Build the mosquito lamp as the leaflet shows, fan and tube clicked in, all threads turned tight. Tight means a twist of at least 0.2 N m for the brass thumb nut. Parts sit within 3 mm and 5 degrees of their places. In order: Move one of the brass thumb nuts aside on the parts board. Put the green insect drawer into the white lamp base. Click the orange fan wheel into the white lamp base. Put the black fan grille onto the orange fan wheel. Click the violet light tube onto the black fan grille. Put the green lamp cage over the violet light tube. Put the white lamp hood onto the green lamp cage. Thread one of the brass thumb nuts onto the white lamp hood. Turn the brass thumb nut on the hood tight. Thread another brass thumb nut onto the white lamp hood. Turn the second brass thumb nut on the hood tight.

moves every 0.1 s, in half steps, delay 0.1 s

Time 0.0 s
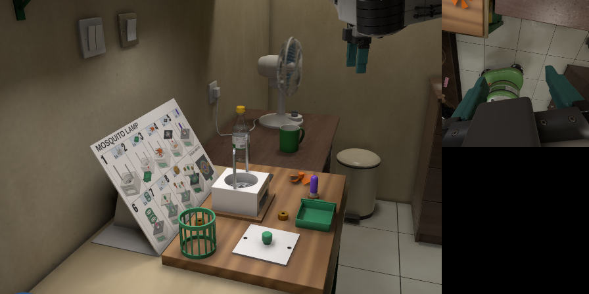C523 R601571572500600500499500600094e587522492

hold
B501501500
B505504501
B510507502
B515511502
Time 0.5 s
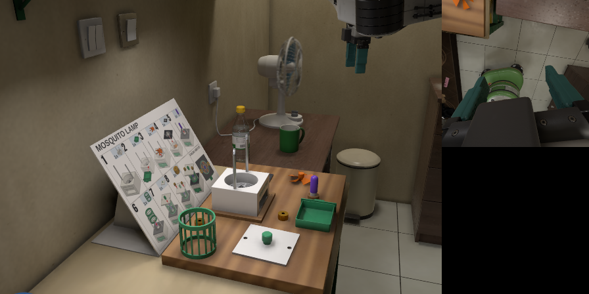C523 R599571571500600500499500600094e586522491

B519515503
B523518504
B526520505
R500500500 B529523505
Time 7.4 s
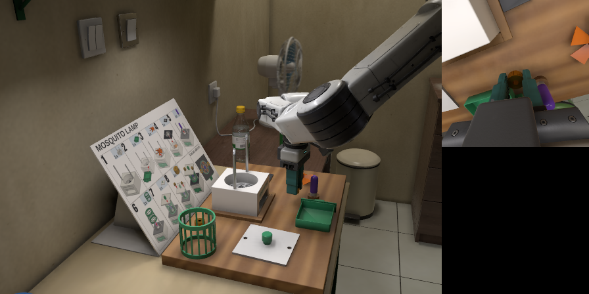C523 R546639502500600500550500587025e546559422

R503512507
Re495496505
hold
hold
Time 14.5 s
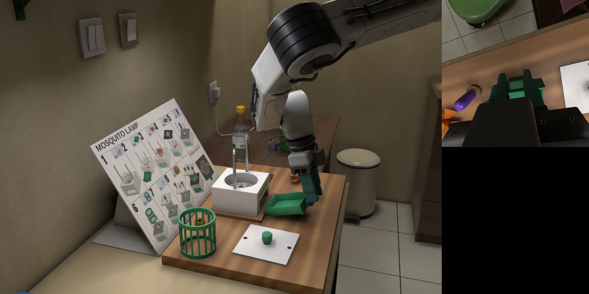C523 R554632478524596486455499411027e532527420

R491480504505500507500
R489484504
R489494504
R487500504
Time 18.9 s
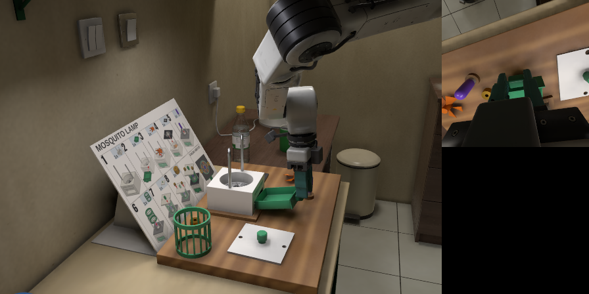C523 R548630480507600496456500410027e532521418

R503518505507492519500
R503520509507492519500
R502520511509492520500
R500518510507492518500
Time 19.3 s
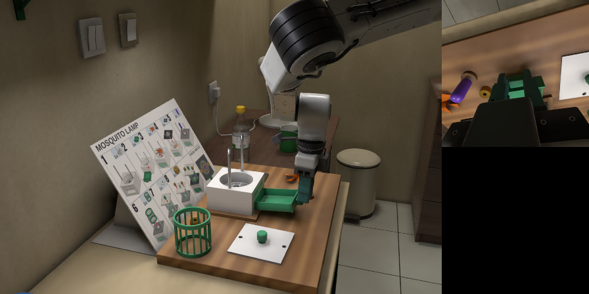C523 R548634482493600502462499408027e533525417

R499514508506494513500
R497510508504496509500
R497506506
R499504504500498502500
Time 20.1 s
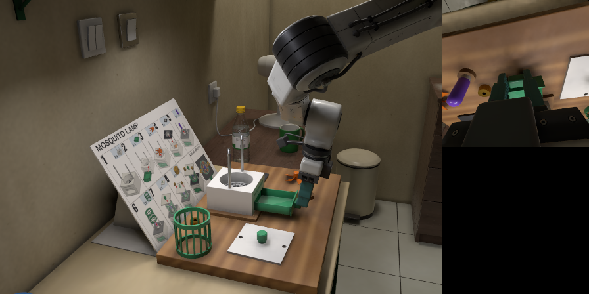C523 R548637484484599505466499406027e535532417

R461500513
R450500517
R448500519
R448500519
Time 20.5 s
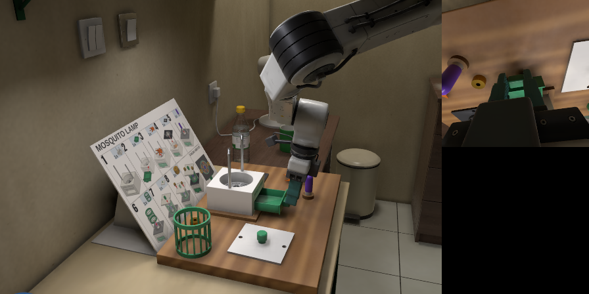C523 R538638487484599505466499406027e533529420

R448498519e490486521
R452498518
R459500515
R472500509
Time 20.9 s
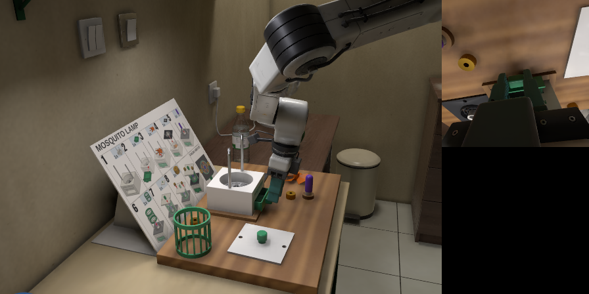C523 R528638491484599505466499406027e531528424

R483498505
R491498503
hold
hold
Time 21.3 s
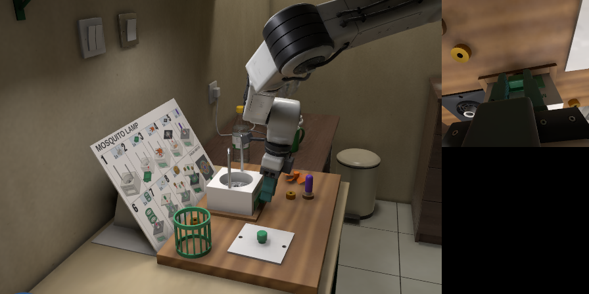C523 R526638492484599505466499406027e531527425

R500500500500500500513
hold
hold
hold
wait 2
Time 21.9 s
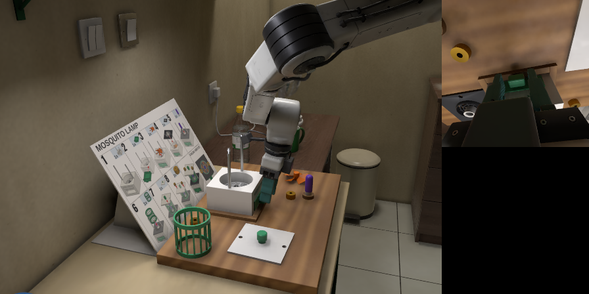C523 R526638492484599505466499406040e531527425

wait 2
R502486500
R503472505500500500496
R513454521500494498500
R525442541499488496500
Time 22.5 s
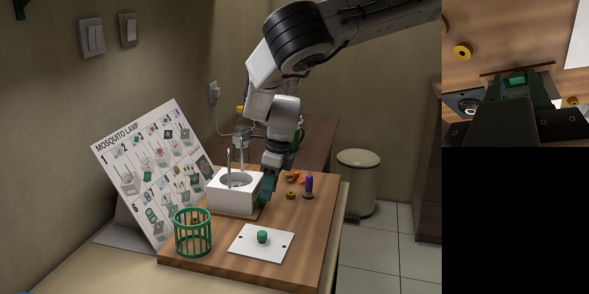C523 R526635492484599505466499406040e531526424

R543448569497482493500
R555466591498478489500e485508583
R563484603498474487500
R563496603498472489500
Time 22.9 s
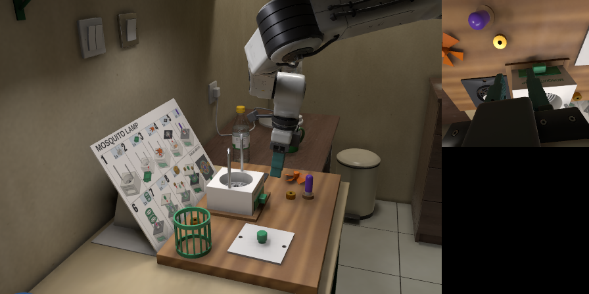C523 R536624508490599502481500402036e528525440

R560508596498474489500
R554516587500478490500
R542530571501482492500e516538570
R531540552501486494500
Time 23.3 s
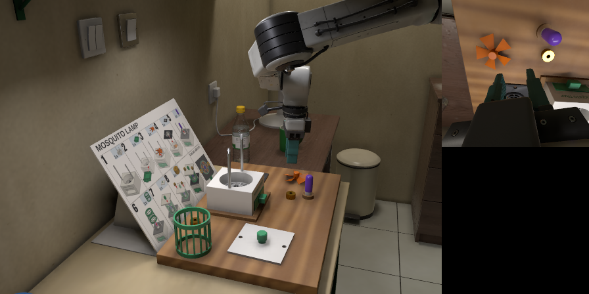C523 R548627528498600499499499400036e530534458

R521534532501492496500
R511522518500496498500
hold
R502502502
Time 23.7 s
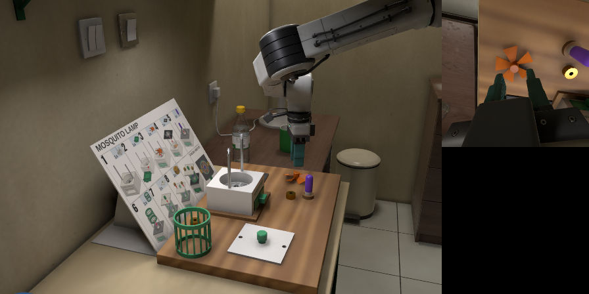C523 R552633534500600499504499400036e532539463

hold
hold
R500520498502500500500
R500540498
R500546500
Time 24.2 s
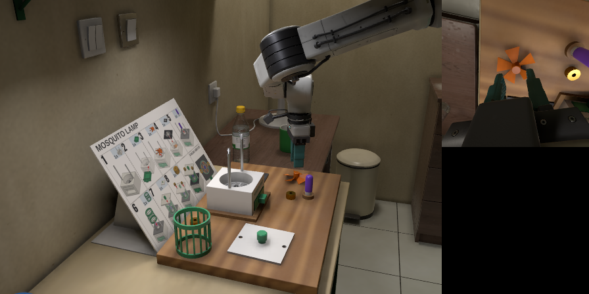C523 R552635535500600500505500400036e532540463

R500540500
R500524500
hold
hold
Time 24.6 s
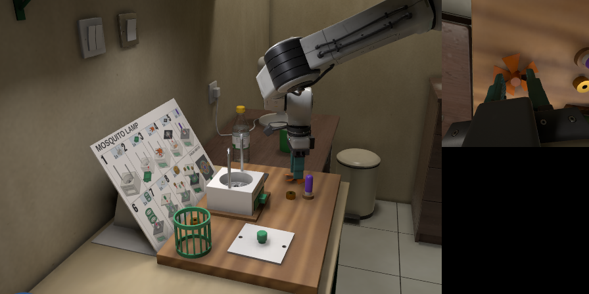C523 R552643535500600500505500400036e535545463

R500498500500500502473
hold
hold
hold
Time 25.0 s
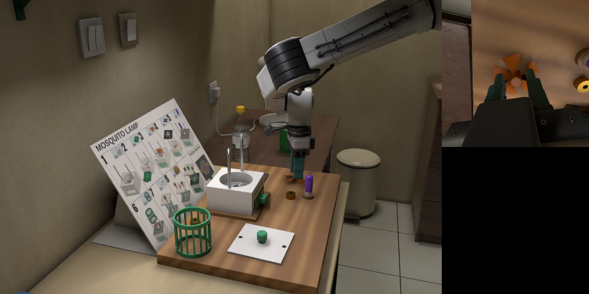C523 R552643535499600500505500400036e535545464

hold
hold
hold
R500500500
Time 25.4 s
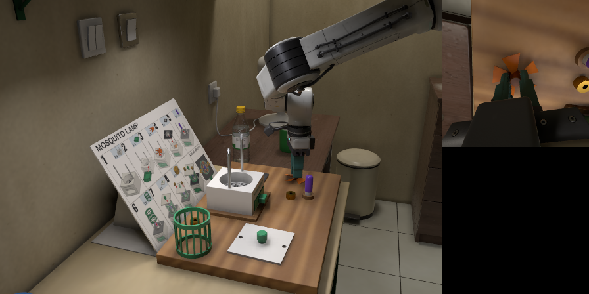C523 R552643535499600500505500400016e535545464

hold
hold
R498488498500498500500
R493472493500494500500e488480488
R476448475500482500500e480464466
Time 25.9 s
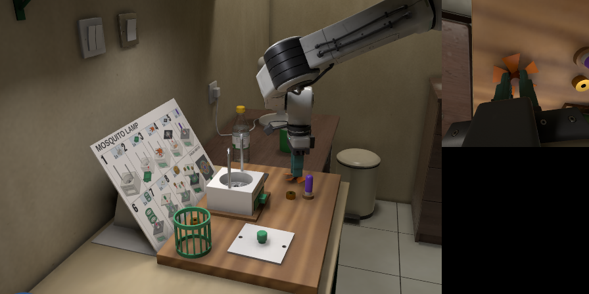C523 R551641534499600500506500400016e535545463

R461428454500468500500e475454437
R450418428500454498500e476450406
R445420409500444498500
R443434398500440500500
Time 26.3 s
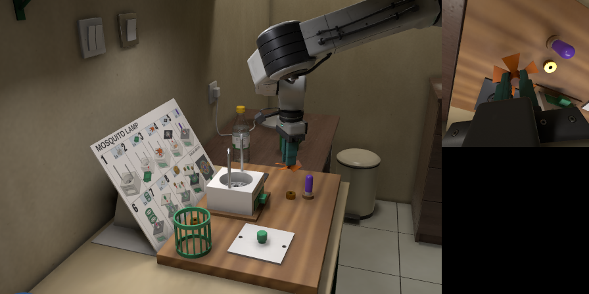C523 R543626522499600501532501405016e530536451

R439454400498438500500
R427474410498438500500e513478407
R416490424500438500500e515488428
R410498449500442500500e511498459
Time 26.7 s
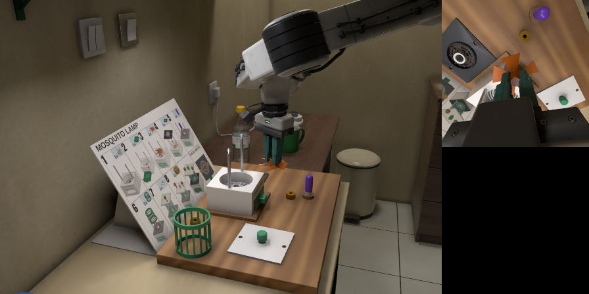C523 R528617502499600500571500430016e531529427

R409500476500448500500
R421498498500458500500
R440500507500468500500
R460502509500480502500
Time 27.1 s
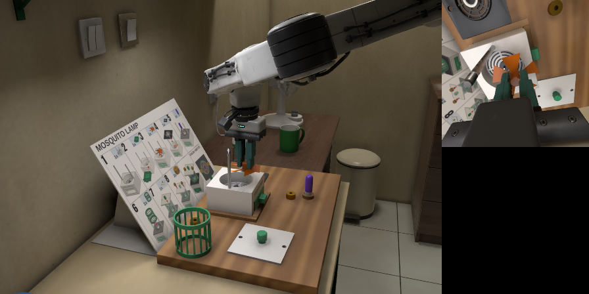C523 R510617498500600500591500459016e532530422

R477502506500488502500
R489500502
R498500502500498500500
hold
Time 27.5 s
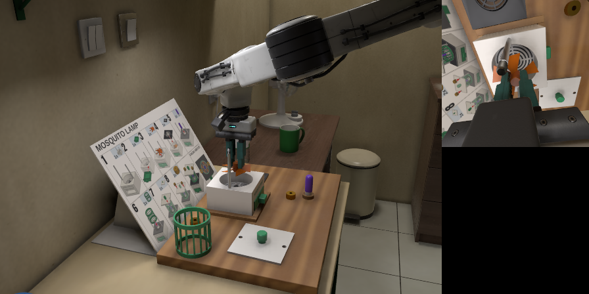C523 R506618498500600500594500467016e532531425

hold
R500520500
R500540500
R500544500e502518513
R500538502e502516513
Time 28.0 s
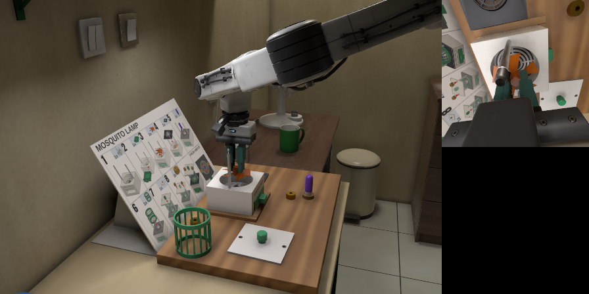C523 R506622499500600500595500467016e532534426

R498528500
R500522500
R500520500
R502524500
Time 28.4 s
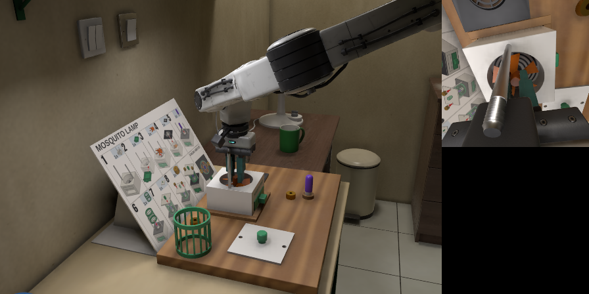C523 R505629499500600500594500467016e533537428

R500524500
R500530500
R500532500
hold
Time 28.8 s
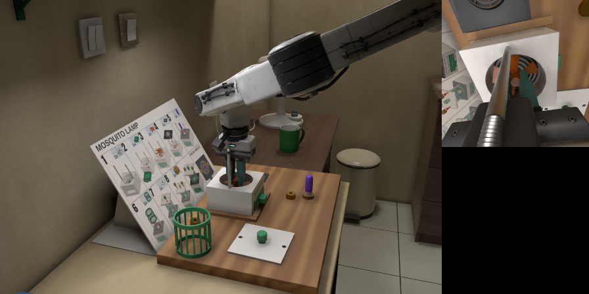C523 R505631499500600500595500467016e533538429

hold
R500520500
R500510500
R500500500
R500492500
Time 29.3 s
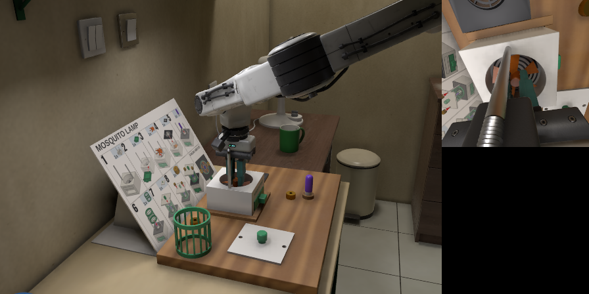C523 R505631499500600500594500467016e533539428

hold
hold
R500494500
hold
hold
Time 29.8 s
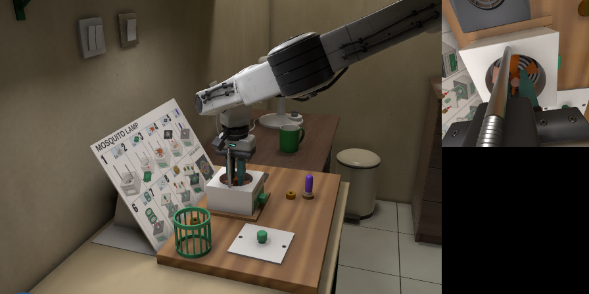C523 R505630499500600500594500467016e533538428

R500500500
R500502502500500500514
R500502502
hold
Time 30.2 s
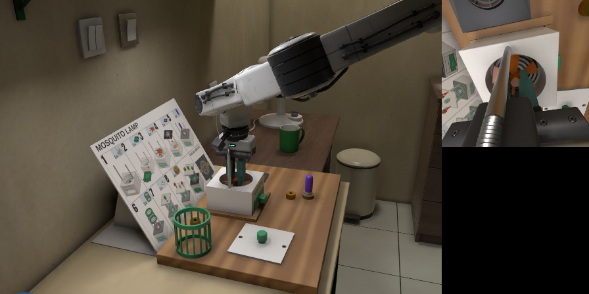C523 R505630499500600500595500467016e533539428

hold
R502500498
hold
hold
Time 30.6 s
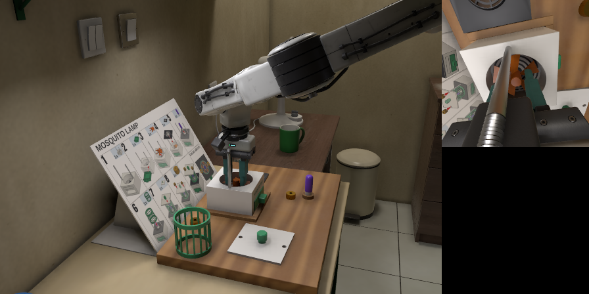C523 R505630499500600500594500467030e533539428

hold
R500486500e493486503
R500470500
R504448501500498500500
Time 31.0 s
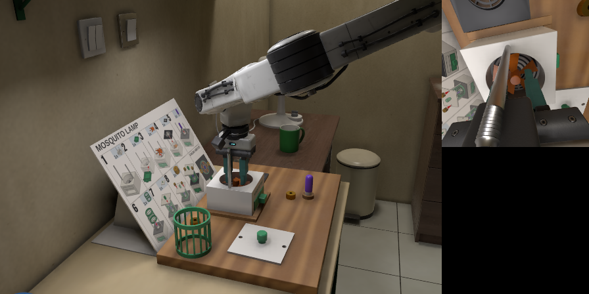C523 R505628499500600500594500467030e533538428

R511436504500490500516
R537442511500470500500
R566458520500448498500
R587478536500426498500e514544501
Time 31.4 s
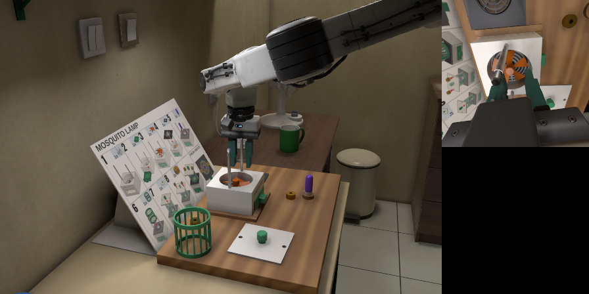C523 R513616501500600500599500488030e532532425

R594494551498412500500e534602516
R565508579500402500500e529604554
R525520600500400500500
R478544600498404500500
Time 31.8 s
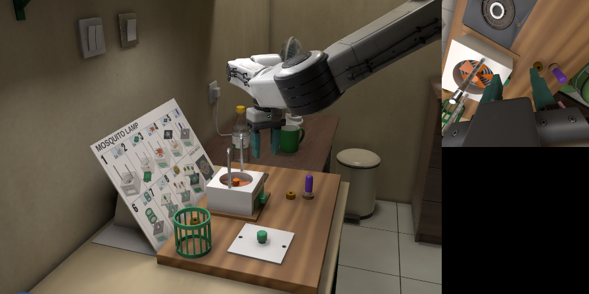C523 R526616514500600500589500546046e537547430

R446564584500412500500
R438566562502426500500
R443558545502442500500e508512567
R459540527500462502500
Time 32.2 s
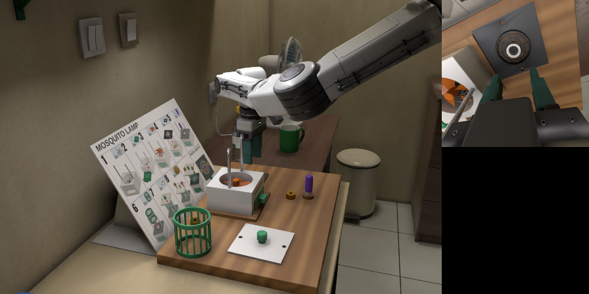C523 R516628530501600500547500588046e539556450

R475524514500478502500
R489512506502490502500
hold
hold
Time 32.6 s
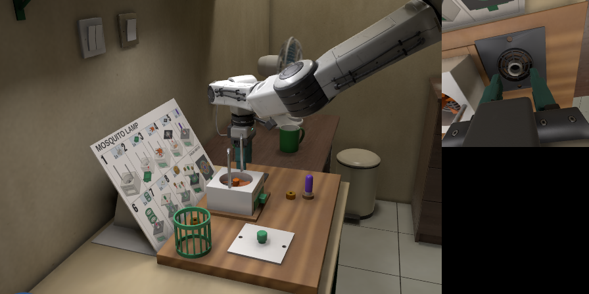C523 R512633533500600500533500594046e540556458

R498498500500500500500
hold
hold
R502520498
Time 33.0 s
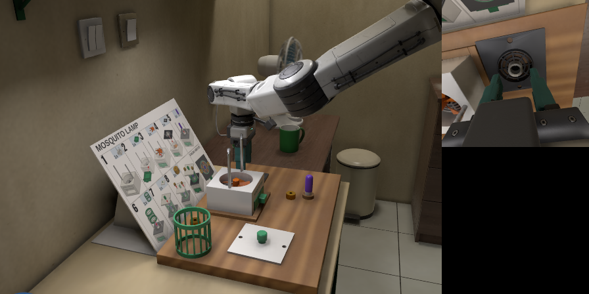C523 R512633533500600500533500594046e540556458

R502540498
R502546498
R500538500
R500522500
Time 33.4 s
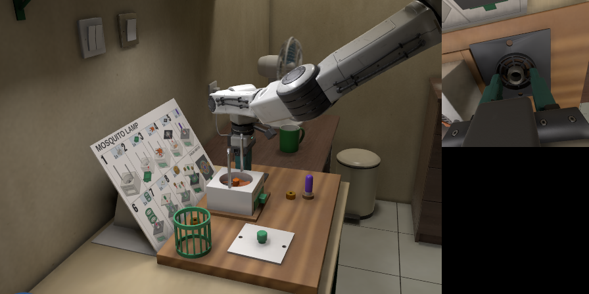C523 R512641533500600500533500594046e542559459

R500506500
hold
R500500500502500500471
hold
R500498500500500500500
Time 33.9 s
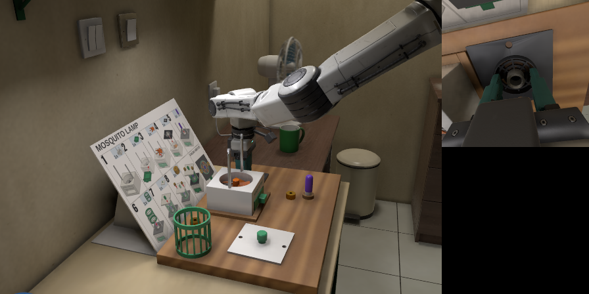C523 R512643533500600501533499594046e543560460

hold
hold
hold
hold
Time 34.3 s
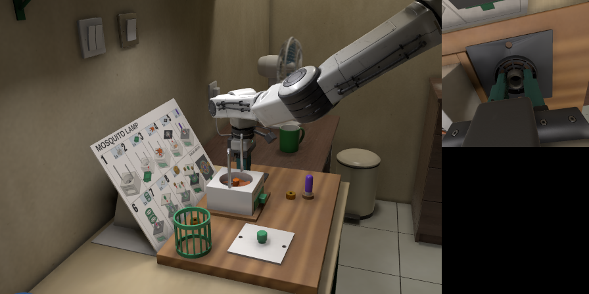C523 R512643533500600500533500594027e543560460

hold
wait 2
R500488500
R500470500
R500444500
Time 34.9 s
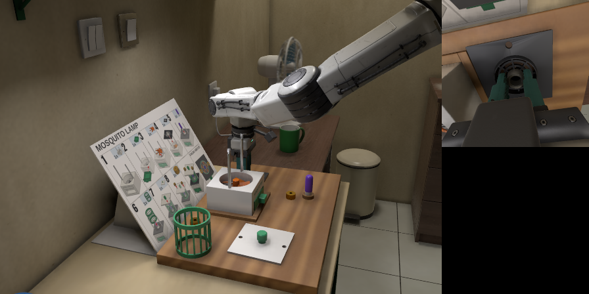C523 R512641533500600500533500594027e542560460

R500422500e477468480
R500408500
R500404500
R502402500
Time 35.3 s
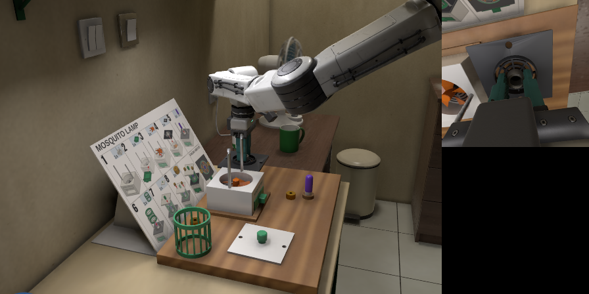C523 R512624533500600501533500594027e538554456

R500402500e477458490
R500402500e477454492
R499406496500506500500e479456492
R497418481500524500500e483460481
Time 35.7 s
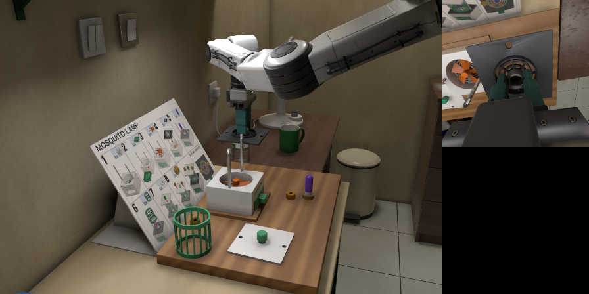C523 R512601533500600501535500594027e533543452

R494434464500546500500e486464467
R490456443500572500500e489470447
R486474428498594500500e496478434
R484488420498604500500e501480427
